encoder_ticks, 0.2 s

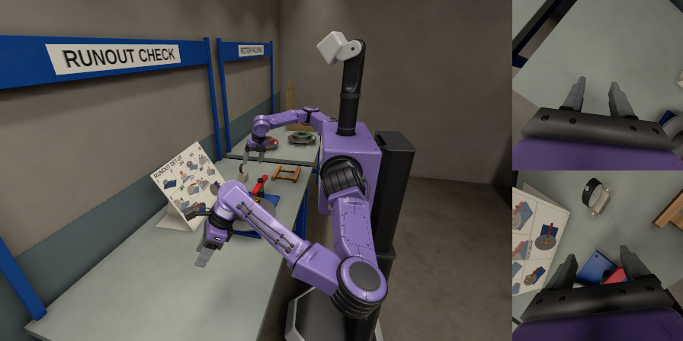R joints 101 72 83 125 50 100 74, 468 -272 1022, 27 -3 -96, -75 -63 -19, 78. L joints 153 106 38 131 28 106 17, 448 424 1036, 47 18 -87, 37 -93 1, 44. Torso joints 777. Base. Camera 160 901 1551, 22 -87 -43, -97 -22 -4
3202,2871,2994,3472,2621,3189,2886,78,3785,3256,2477,3538,2371,3250,2240,44,777,0,0,2048

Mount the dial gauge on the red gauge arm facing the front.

3207,2900,2980,3467,2607,3149,2768,78,3785,3256,2477,3538,2371,3250,2240,44,777,0,0,2048
